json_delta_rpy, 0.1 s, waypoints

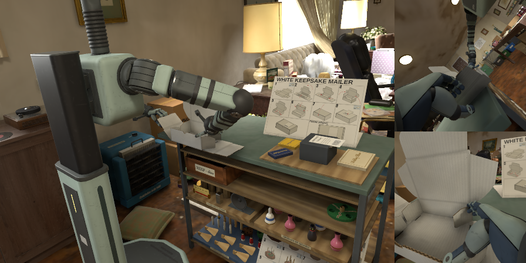R 478 -71 782, 6 79 -61, 99 -12 -5, 81, tips 11 -30 90, 19 114 87, 6 105 94, -11 109 89. L 493 257 775, 0 -71 -71, 0 71 -71, 37, tips 12 -15 105, 18 -65 106, 3 -64 106, -11 -65 103. Base. Camera -503 -949 1283, 68 65 -35, 66 -74 -9

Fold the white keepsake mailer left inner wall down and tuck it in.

{"right": {"position": {"x": -3.6, "y": -4.8, "z": -15.7}, "rotation": {"roll": -0.1, "pitch": 2.7, "yaw": -0.9}, "thumb": {"thumb_x": -6.2, "thumb_y": 1.6, "thumb_z": 0.3}, "index": {"index_x": -21.1, "index_y": -19.2, "index_z": 7.8}, "middle": {"middle_x": -0.5, "middle_y": 11.1, "middle_z": -5.1}, "ring": {"ring_x": 0.1, "ring_y": 0.0, "ring_z": -0.1}}, "left": {"position": {"x": 0.1, "y": -8.1, "z": 13.5}, "rotation": {"roll": 0.6, "pitch": 0.2, "yaw": 1.8}, "grip": 0.55, "thumb": {"thumb_x": 0.0, "thumb_y": 3.5, "thumb_z": 0.0}, "index": {"index_x": 0.0, "index_y": -2.6, "index_z": -0.1}, "middle": {"middle_x": 0.0, "middle_y": -2.7, "middle_z": 0.0}, "ring": {"ring_x": 0.0, "ring_y": -2.8, "ring_z": 0.0}}, "base": {"forward": -0.4, "left": -0.8, "turn_left": 0.0}}
